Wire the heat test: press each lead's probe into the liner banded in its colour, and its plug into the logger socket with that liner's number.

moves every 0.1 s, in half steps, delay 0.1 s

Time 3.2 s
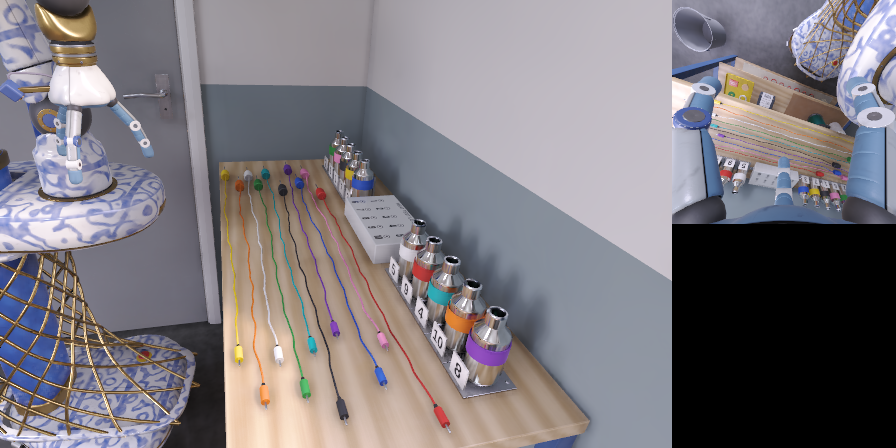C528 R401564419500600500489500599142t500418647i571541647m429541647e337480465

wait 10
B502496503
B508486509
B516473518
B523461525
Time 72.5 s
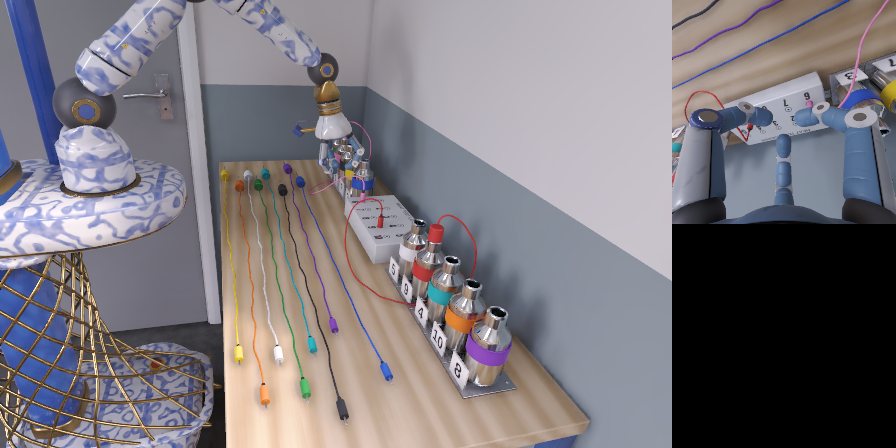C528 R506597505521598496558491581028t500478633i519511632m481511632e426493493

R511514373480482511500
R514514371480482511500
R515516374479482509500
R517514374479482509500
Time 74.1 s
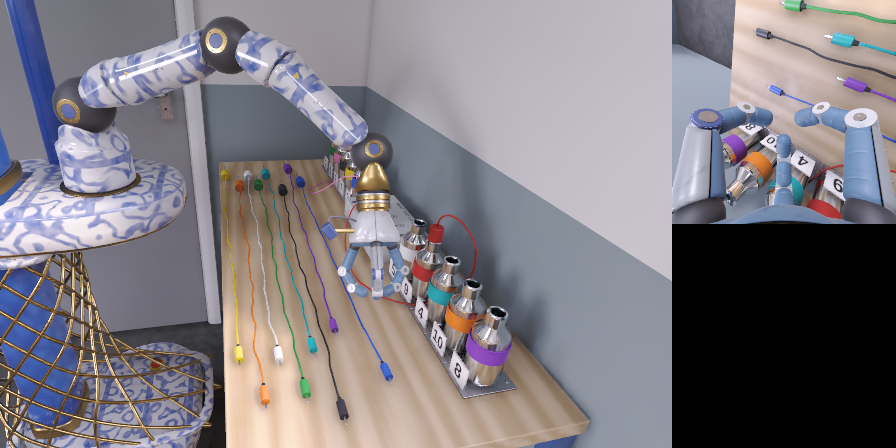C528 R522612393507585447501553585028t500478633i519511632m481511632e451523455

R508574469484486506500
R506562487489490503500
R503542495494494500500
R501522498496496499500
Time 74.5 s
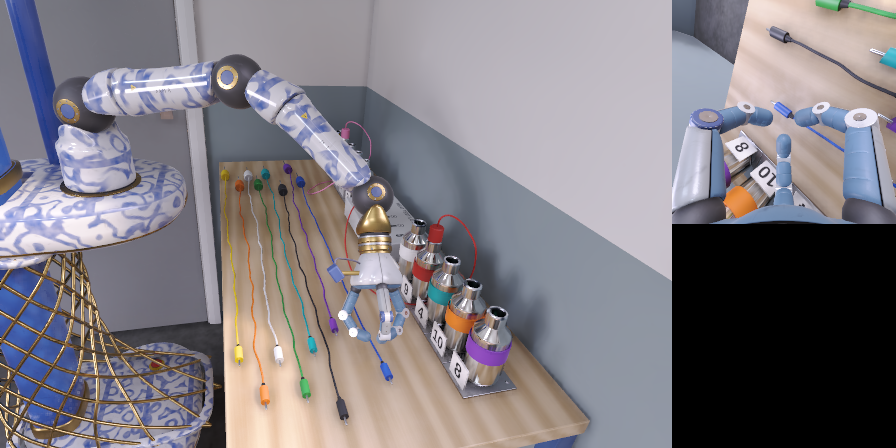C528 R524626383508579439489562578028t500478633i519511632m481511632e455537452

hold
R501500502
hold
hold
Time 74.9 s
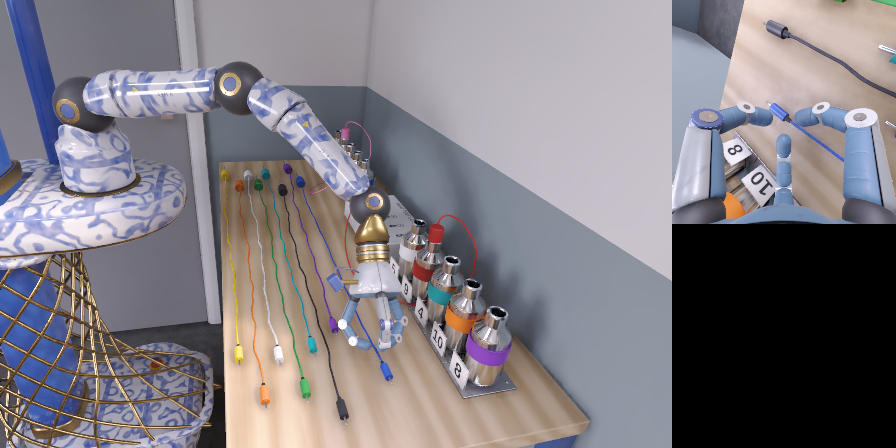C528 R524629383509578438488563577028t500478633i519511632m481511632e456539453

R504502501500494500500
R508506500500488500500
R509508498500486500500
R507510496500488500500
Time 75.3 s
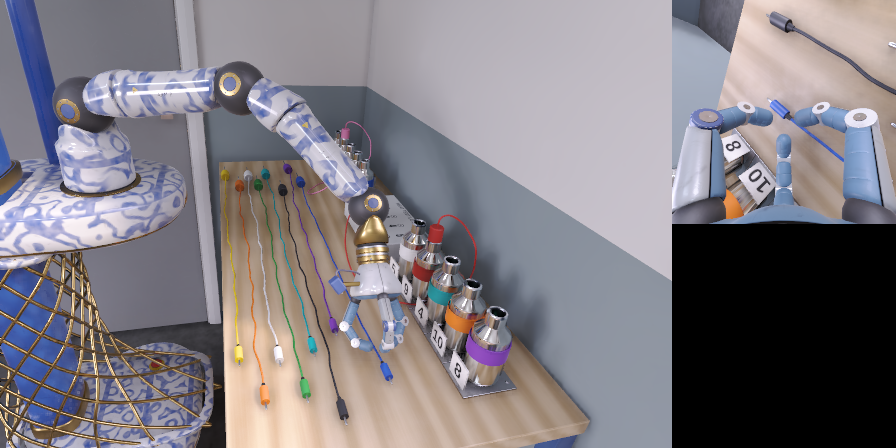C528 R526630383513578438484563576028t500478633i519511632m481511632e456539453

R508514492500492500500
R507520489
R503520488
R503516490t500504500i498499500m502499500
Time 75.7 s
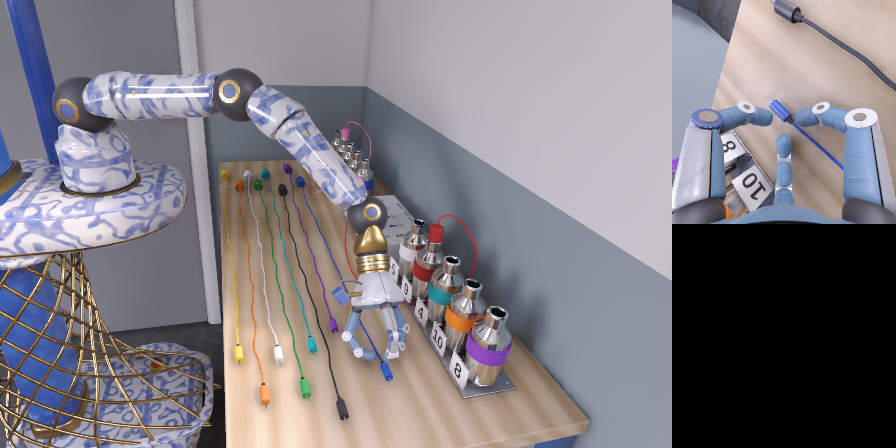C528 R527634381515578439480563575028t500478633i519511632m481511632e456542451

R502510494t500507500i496498500m504498500
R501506498
R500506500t500505499i496498500m504498500
Rt500504499i496498500m504499500
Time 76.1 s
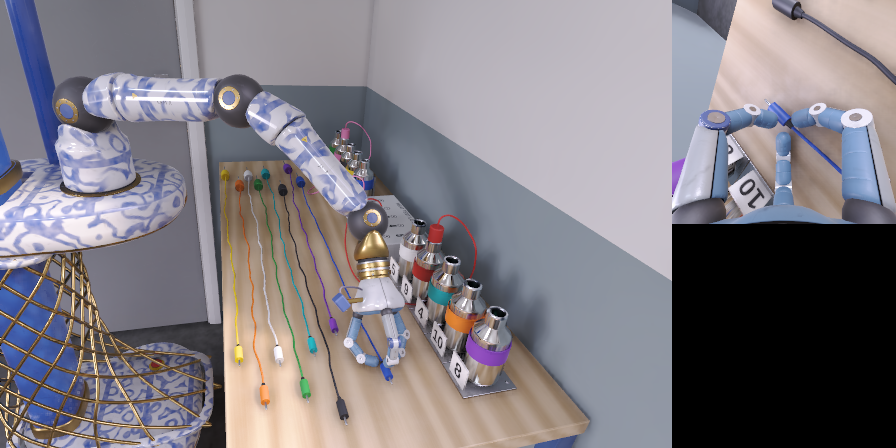C528 R528635380516578439480563575019t500484633i516508632m484508632e456544450

Rt500504500i496499501m504499501
Ri496499500m504499500
R499504498t500499500i495499500m504499500
Ri497499500m505498500
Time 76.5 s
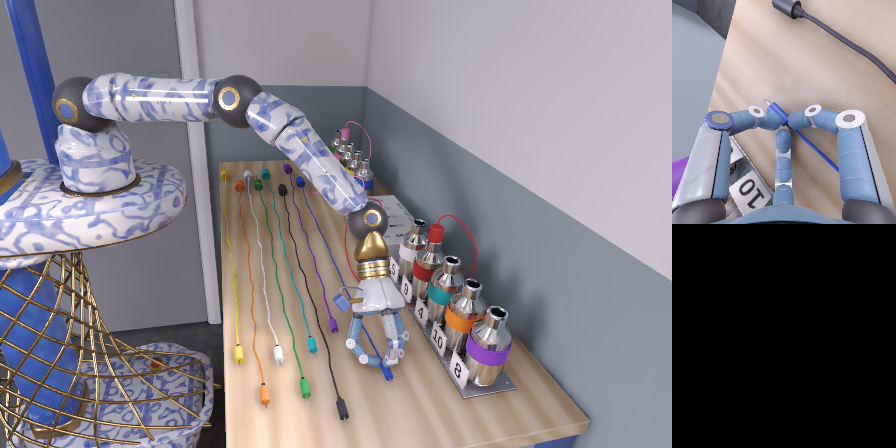C528 R528635380516578439480563575011t500488632i512507633m488506632e456544450

Ri500501500
Ri501501500m504498500
Rt500502499i497499498m501500498
Rt500503498i495498497m503499497
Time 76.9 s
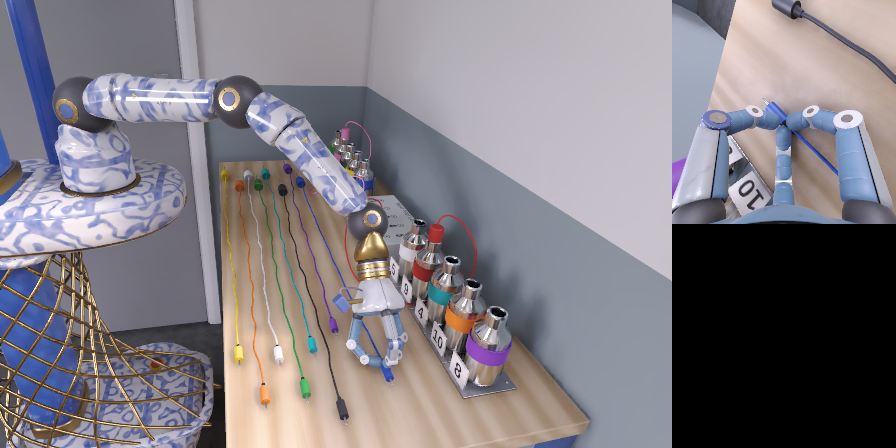C528 R528636380516578439480563575008t500486632i511505632m492504633e456545450

R500500500
R500492500t500503499i495498497m504498497
R499478502i494497497m505498497
R498462508t500502500m506498496
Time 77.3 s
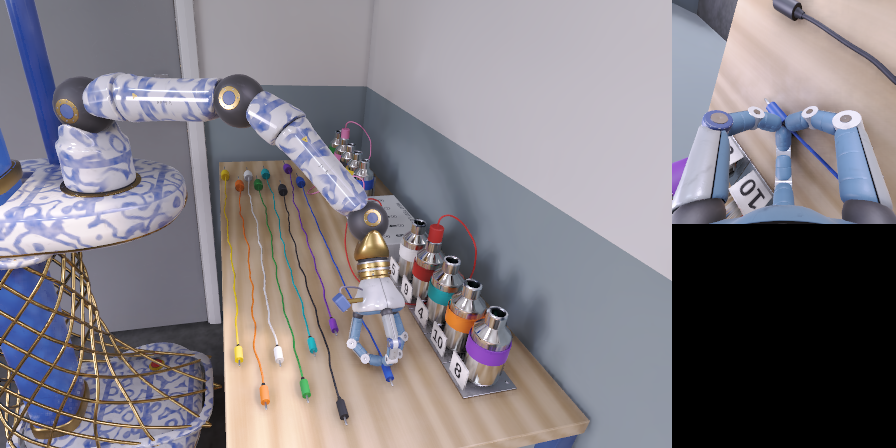C528 R528635380516578439480563575005t500488631i510505632m491504632e456544450

R496450515t500503499i493497496m507497496
R494440529505504497500t500503499i493497496
R491434549511508497500i492498496
R484438576520514493500t500502499m507498495
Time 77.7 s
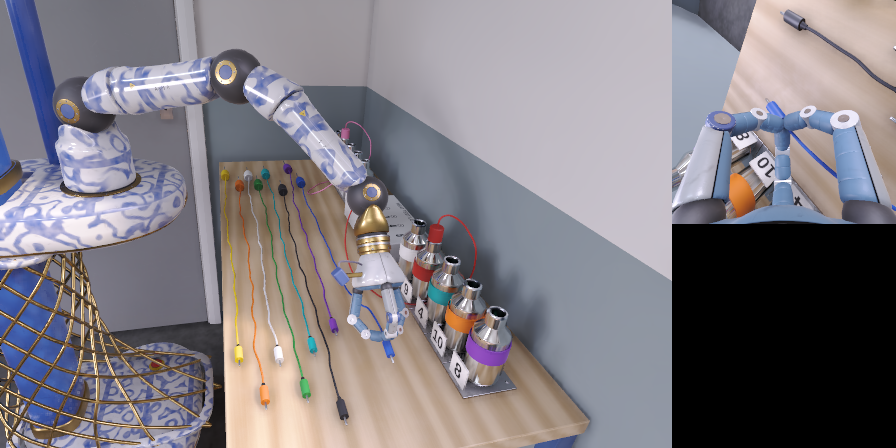C528 R526623385516579441482561577002t500491630i509503632m491503632e454534453

R480446598530522489500t500502499i492498495m508498495
R479450610534526488500e469424525
R478452614536526489500e465428522
R481454617539526488500e463434515
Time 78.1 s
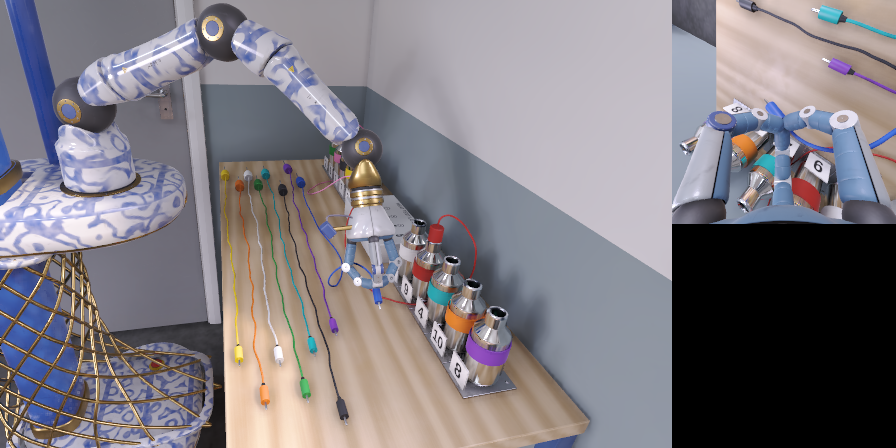C528 R522612408515589456500544590002t500491630i509503632m491503632e448516458

R487456617539528488500
R493460618539528488500
R501466620539526488500
R511470621539526488500
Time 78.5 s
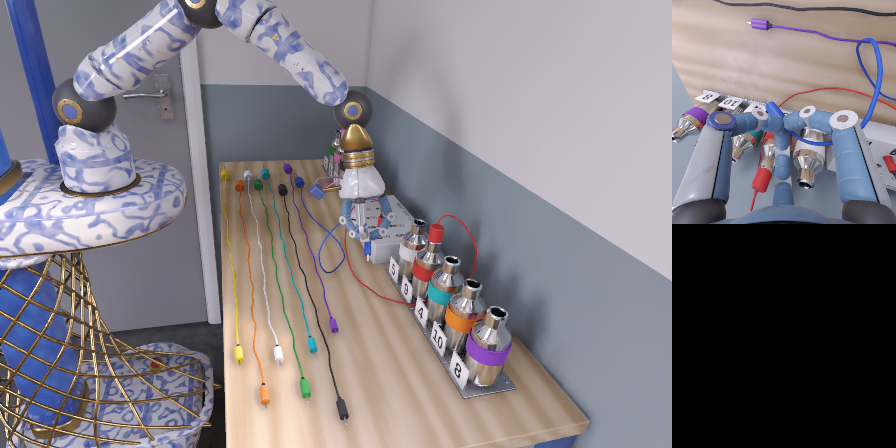C528 R520603434519596479523517596002t500491630i509503632m491503632e440503462

R521476622539526488500
R527482621539526486500
R534484619539526486500
R539488618539526488500
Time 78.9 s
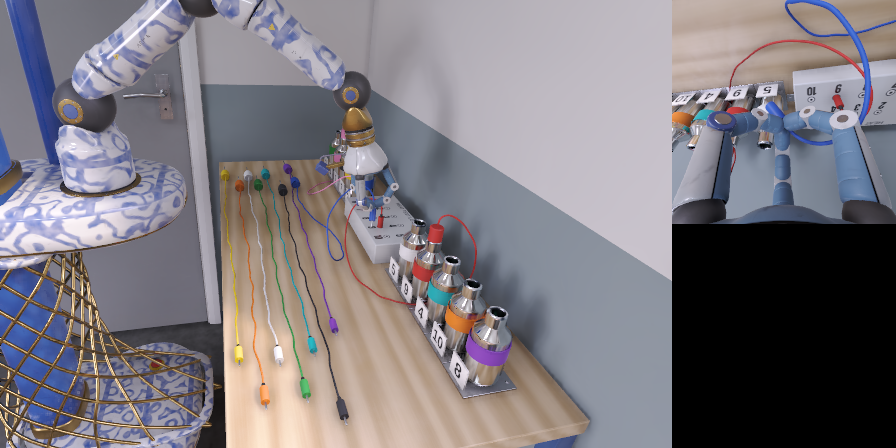C528 R525598461528596501541487590002t500491630i509503632m491503632e437498465

R541492619539526488500
R541494617537526485500
R540496612537526485500
R538512591535524487500
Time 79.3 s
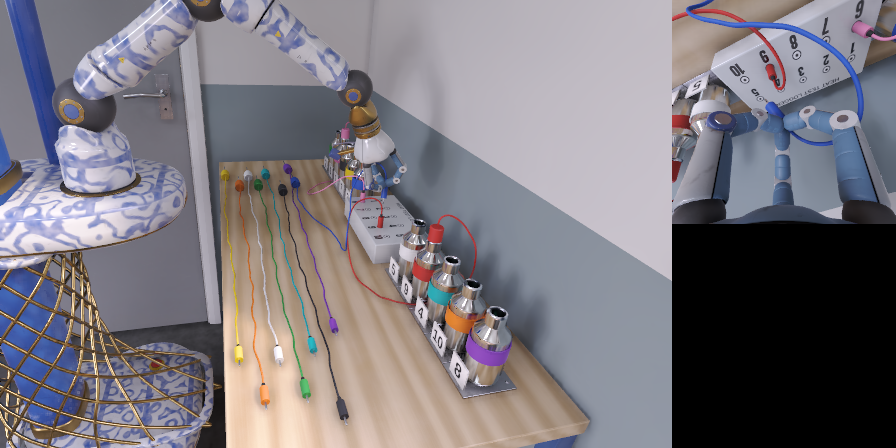C528 R534596487539590520555459573002t500492630i509503632m491503632e439500468

R534530565530520487500
R527546536525518490500
R522554518523516492500
R517550507519512493500
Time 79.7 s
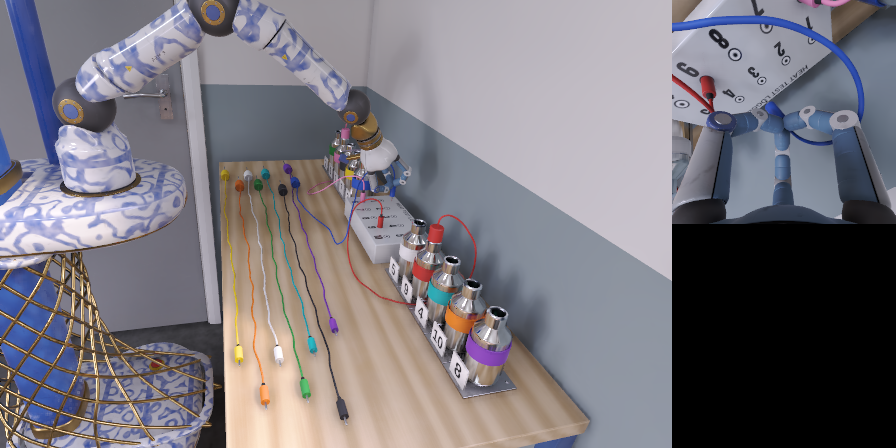C528 R541603500550581531561442554002t500492630i509503632m491503632e443506468

R512538501512508495500
R506520500507504496500
hold
R500502500500500500500
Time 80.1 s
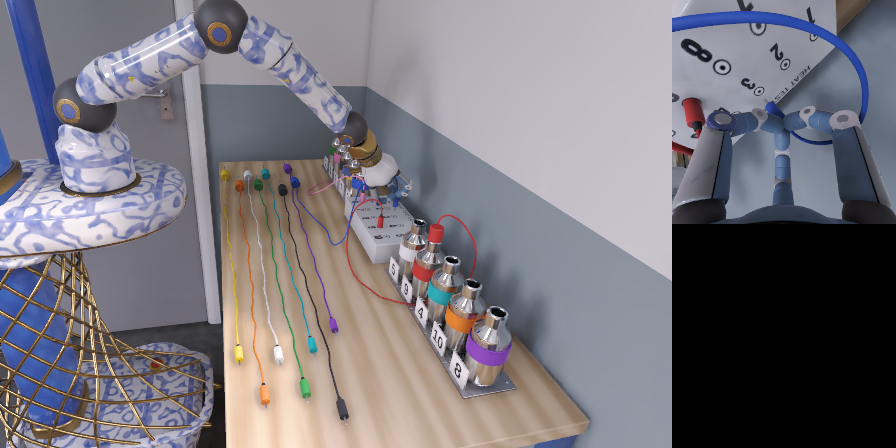C528 R544609501554576535561436546002t500492630i509503632m491503632e447513461

hold
R500500500
hold
hold
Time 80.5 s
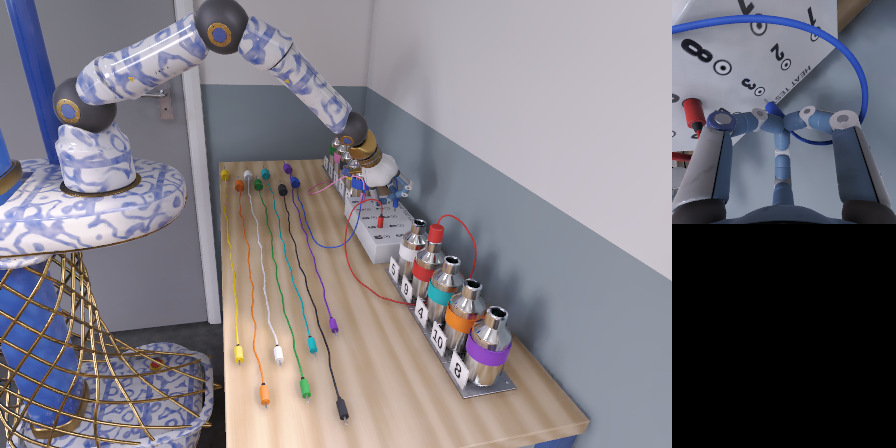C528 R544609501554577535561436547002t500492630i509503632m491503632e447513461

hold
hold
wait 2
R500502500
R500504500502500499500
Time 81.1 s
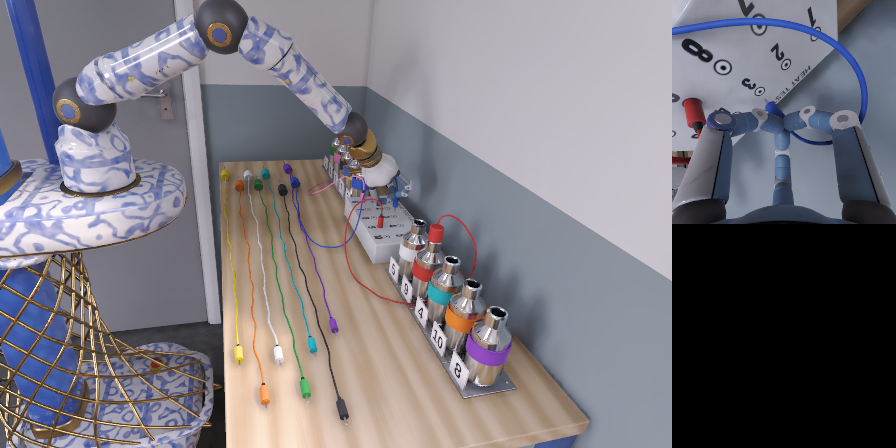C528 R544610501554577535561436547002t500492630i509503632m491503632e447513461

R501506498504500499500
R499508496504500501500
R501508498504500501500
R500508500504500499500
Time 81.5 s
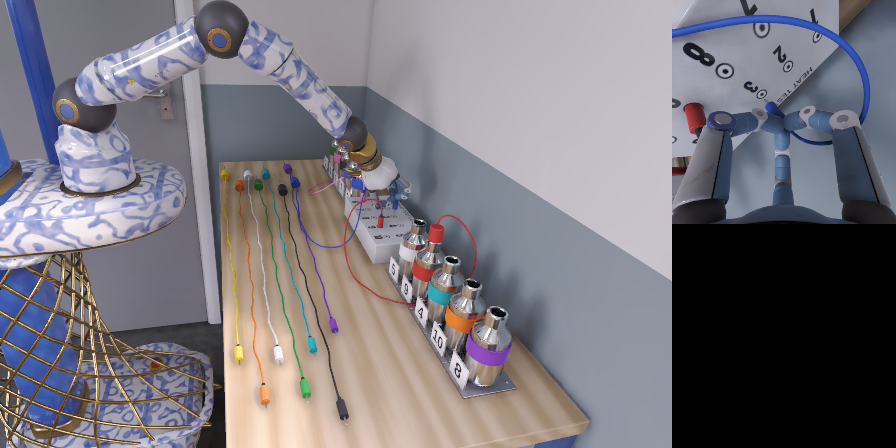C528 R544611500554576537561435545002t500492630i509503632m491503632e448515459

R499508498504500499500
R499508498
R499508502
R500510500
